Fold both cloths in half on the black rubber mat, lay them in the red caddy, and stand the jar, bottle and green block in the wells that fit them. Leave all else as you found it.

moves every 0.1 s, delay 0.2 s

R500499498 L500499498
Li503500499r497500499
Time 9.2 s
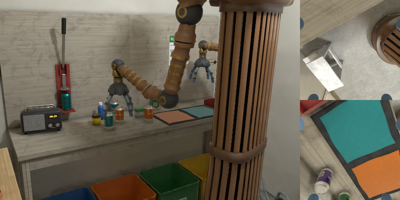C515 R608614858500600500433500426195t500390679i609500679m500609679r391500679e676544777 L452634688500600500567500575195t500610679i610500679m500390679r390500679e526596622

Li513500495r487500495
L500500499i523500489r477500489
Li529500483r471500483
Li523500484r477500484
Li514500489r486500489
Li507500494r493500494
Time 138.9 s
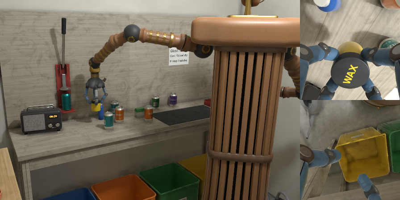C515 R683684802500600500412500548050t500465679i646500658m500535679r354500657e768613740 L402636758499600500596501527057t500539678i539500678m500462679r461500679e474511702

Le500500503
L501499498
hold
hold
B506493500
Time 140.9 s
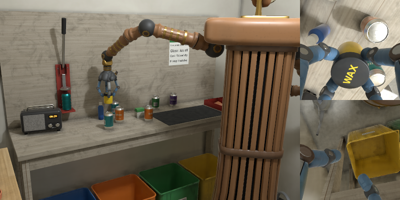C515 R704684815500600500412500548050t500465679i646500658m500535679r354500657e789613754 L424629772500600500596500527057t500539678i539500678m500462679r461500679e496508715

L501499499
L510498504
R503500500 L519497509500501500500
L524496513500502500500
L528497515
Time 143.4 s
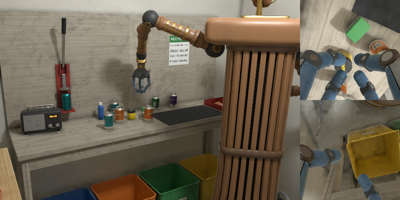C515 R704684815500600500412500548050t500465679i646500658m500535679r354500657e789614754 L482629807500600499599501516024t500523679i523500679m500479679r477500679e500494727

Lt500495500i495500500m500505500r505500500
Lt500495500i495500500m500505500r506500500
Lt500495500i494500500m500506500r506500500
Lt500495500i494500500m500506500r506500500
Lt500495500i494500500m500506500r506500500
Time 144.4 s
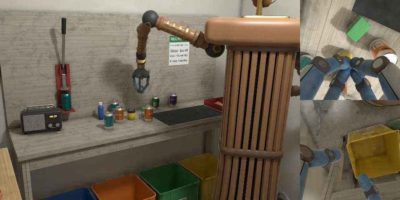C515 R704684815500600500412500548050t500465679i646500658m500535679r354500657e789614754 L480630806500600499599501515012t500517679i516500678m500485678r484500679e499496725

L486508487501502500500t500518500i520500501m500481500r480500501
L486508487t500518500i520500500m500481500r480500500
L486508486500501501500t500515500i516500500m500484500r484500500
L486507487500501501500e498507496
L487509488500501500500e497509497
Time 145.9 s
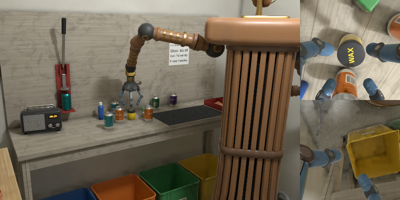C515 R704684815500600500412500548050t500465679i646500658m500535679r354500657e789613754 L463654792500600500599500510082t500551679i550500679m500449679r450500679e494516719

L501502499
hold
hold
L501498499
hold
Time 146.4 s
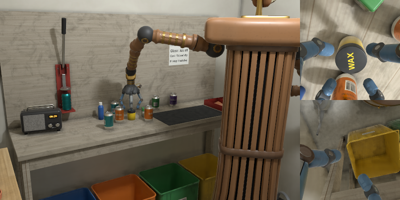C515 R704684815500600500412500548050t500465679i646500658m500535679r354500657e789613754 L464658792500600500599500510082t500551679i550500679m500449679r450500679e493518719

hold
L501498499
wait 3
L502509499e499506507
L503519499e498512509
L503522499
L502519498
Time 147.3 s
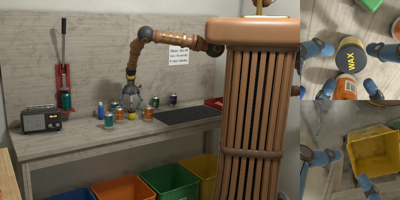C515 R704684815500600500412500548050t500465679i646500658m500535679r354500657e789614754 L464659792500600500599500510082t500551679i550500679m500449679r450500679e493518720

L501511498
hold
L501498499
hold
Lt500497500i497500500m500503500r503500500
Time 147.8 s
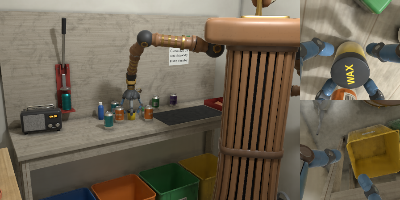C515 R704684815500600500412500548050t500465679i646500658m500535679r354500657e789614754 L464668792500600500599500510082t500551679i550500679m500449679r450500679e492524722

Lt500495500i495500500m500505500r506500500
Lt500495500i495500500m500505500
Lt500495500i495500500m500505500r506500500
Lt500495500i495500500m500505500r506500500
Lt500495500i495500500m500505500r506500500
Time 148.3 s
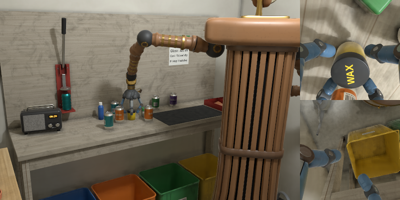C515 R704684815500600500412500548050t500465679i646500658m500535679r354500657e789614754 L464668792500600500599500510073t500546679i546500679m500453679r455500679e492524722

Lt500495500i495500500m500505500r506500500
Lt500495500i495500500m500505500r506500500
L501499499t500500499i498500500m500505500r501500500
Lt500497499i496500499m500504499r505500498
Lt500491496i487500495m500512495r514500494
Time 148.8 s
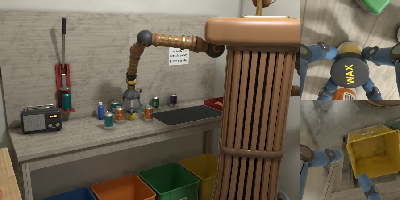C515 R704684815500600500412500548050t500465679i646500658m500535679r354500657e789614754 L464667792500600500599500510061t500541679i541500680m500460680r460500680e492524722

Lt500485494i479500491m500520491r522500490
Lt500484493i477500490m500522490r524500489
hold
Lt500485494
Lr523501490
hold
L501496499
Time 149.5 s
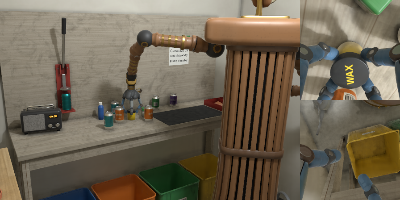C515 R704684815500600500412500548050t500465679i646500658m500535679r354500657e789614754 L464668792500600500599500510058t500539678i539500679m501461678r462500679e492524722

L501484499
L501469499
L501458498e504474495
L501455498e506470495
L501454499e506473495
L503455500e507474495
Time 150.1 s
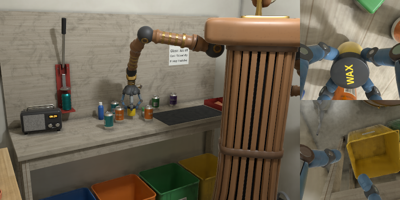C515 R704684815500600500412500548050t500465679i646500658m500535679r354500657e789614754 L464657792500600500599500510058t500539678i539500679m501461678r462500679e494516719

L511458505e508473498
L521464511500501499500e507477505
L533477519500502499500e506481514
L542491525500502500500
L547497527499502500500
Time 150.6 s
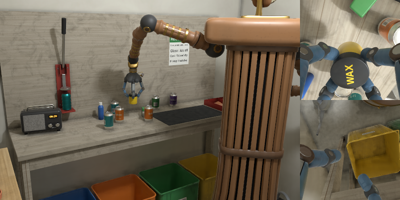C515 R704684815500600500412500548050t500465679i646500658m500535679r354500657e789614754 L471633796500600500600500509058t500539678i539500679m501461678r462500679e499497718

L547498527500502500500e499502521
L547499526500503500500e497508518
L547499524500503499500e499506524
L547499525e498509524
L548500525501502499500i477500490m498521490r523502490e497515523
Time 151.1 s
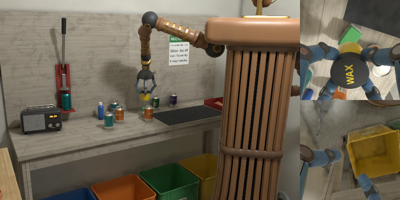C515 R704684815500600500412500548050t500465679i646500658m500535679r354500657e788614754 L493632810499600500600501505058t500539678i539500679m501461678r462500679e499496728

L548502525501503499500e499513528
L548503524500503500500e501511533
L549503524500503500500e498521529
L549504523501503500500e499523529
L548504522501504500500e505515537
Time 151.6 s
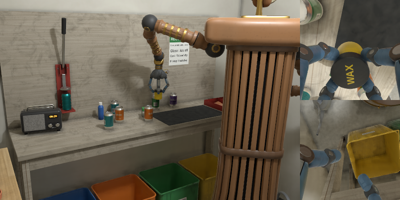C515 R704684815500600500412500548050t500465679i646500658m500535679r354500657e788613754 L522634825500600500600500500058t500539678i539500678m500462678r462500679e499504745

L548505522500504499500e509510542
L549505522500503499500
L549505522501503500500
L549505521501503500500
L550505520500503500500e519511544
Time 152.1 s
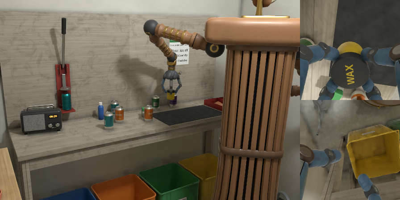C515 R704684815500600500412500548050t500465679i646500658m500535679r354500657e788613754 L548638838500600500600500494058t500539678i539500678m500462678r462500679e504510766

L550504520500503500500e522511545
L550503519501503500500e523511542
L550503518501503499500e525510540
L551503516501503499500e528512540
L552502516501503500500
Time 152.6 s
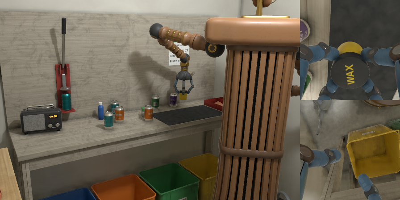C515 R704684815500600500412500548050t500465679i646500658m500535679r354500657e788614754 L576641850500600500599500488058t500539678i539500678m500462678r462500679e515515789

L552502515i478501490m500520491
L552502513500502500500e534513537
L552501513e536509535
L553500512501502499500e536511532
L553500511501503499500e537513530
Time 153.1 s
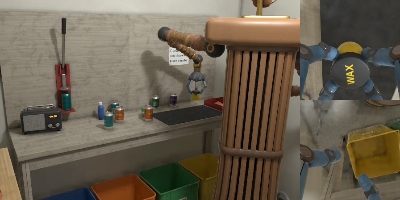C515 R704684815500600500412500548050t500465679i646500658m500535679r354500657e788614754 L604643859500600500599500484058t500539678i539501678m500462678r462500679e532521808

L553500510e539513529
L553500509501501500500e541511527
L553499508501502500500e542512525
L553498507e543513523
L553498507e545510521
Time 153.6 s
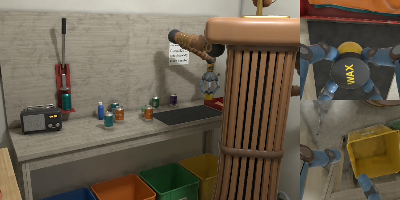C515 R704684815500600500412500548050t500465679i646500658m500535679r354500657e788614754 L630644865500600500598500481058t500539678i539501678m500462678r462500679e549525820

L553500506500501499500e547510519
L553499507500502499500
L553498508501502500500
L553499507e549511512
L553499507501501500500e552510510
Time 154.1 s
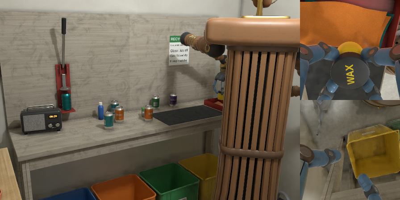C515 R704684815500600500412500548050t500465679i646500658m500535679r354500657e789614754 L663645870500600499598500478058t500539678i539501678m500462678r462500679e578532832

L552499507501501499500e552512508
L552500506501501499500e551514505
L549502507501501499500e550516502
L544505506501502499500e547518500
L528513503e534519499
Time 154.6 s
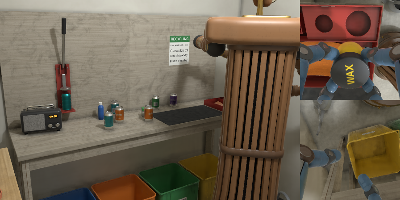C515 R704684815500600500412500548050t500465679i646500658m500535679r354500657e788613754 L689645874500600499597500477058t500539678i539501678m500462678r462500679e600536835

L510520500e519517499
L499514500
L497503500
hold
hold
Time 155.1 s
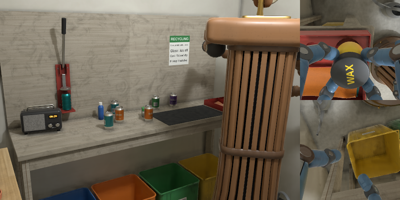C515 R704684815500600500412500548050t500465679i646500658m500535679r354500657e788614754 L703653876500600500597500475058t500539678i539501678m500462678r462500679e614543835

hold
hold
L498499499
L497499499
hold
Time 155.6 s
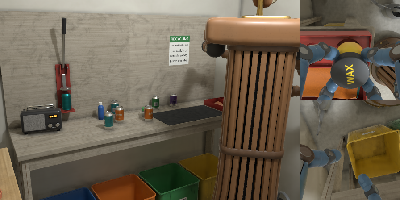C515 R704684815500600500412500548050t500465679i646500658m500535679r354500657e789614754 L703652876500600500597500475058t500539678i539501678m500462678r462500679e614543835

hold
hold
L498502499500500501500i477501490m499520492r522502491
L498506500
L498507500
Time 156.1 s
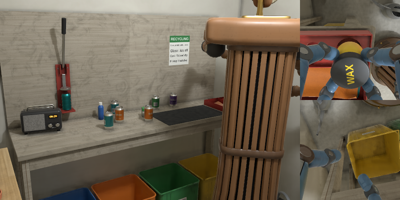C515 R704684815500600500412500548050t500465679i646500658m500535679r354500657e789614754 L702653876500600500597500475058t500539678i539501678m500462678r462500679e614544835

L498506500
hold
hold
L499498499
hold
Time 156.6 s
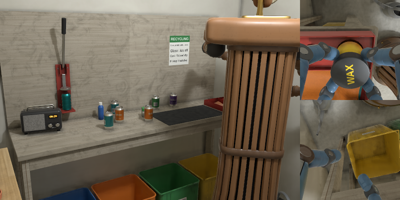C515 R704684815500600500412500548050t500465679i646500658m500535679r354500657e789614754 L702656877499600500597501475058t500539678i539501678m500462678r462500679e615546835

hold
L499501499
L498503499
L498504499500500499500
L499504500
L499504499
L499504498
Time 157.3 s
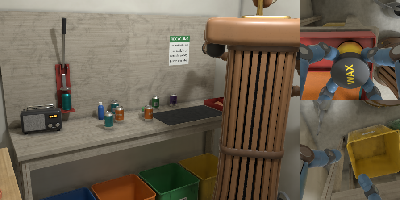C515 R704684815500600500412500548050t500465679i646500658m500535679r354500657e789614754 L702658877500600500597500475058t500539678i539501678m500462678r462500679e615548834

L499504499
L499504499
L499504499
L499504499
L499503499
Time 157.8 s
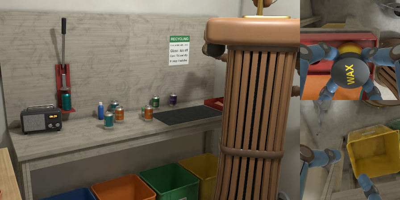C515 R704684815500600500412500548050t500465679i646500658m500535679r354500657e789614754 L702661877500600500597500475058t500539678i539501678m500462678r462500679e615550834

L499503499
L498504498
L498505498e505504499
L499504499
L499503499
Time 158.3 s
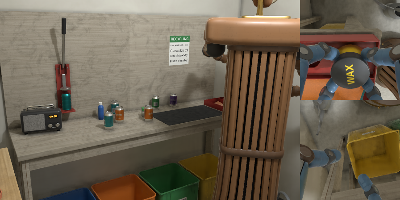C515 R704684815500600500412500548050t500465679i646500658m500535679r354500657e789614754 L702664877500600500597500475058t500539678i539501678m500462678r462500679e616552834

L499502499
L499500499
hold
hold
L499500499t500492497i488501496m500510496r512501496
